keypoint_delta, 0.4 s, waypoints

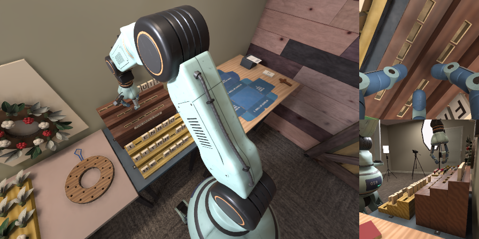R -242 539 497, -8 99 10, -63 -12 77, 33, tips 0 -25 146, 21 13 147, -21 12 147. Base. Camera 790, 0 80 59, 100 0 0

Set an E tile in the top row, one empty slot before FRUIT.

R539594399520496474514508482t500500500i500500500m500500500 B500500500
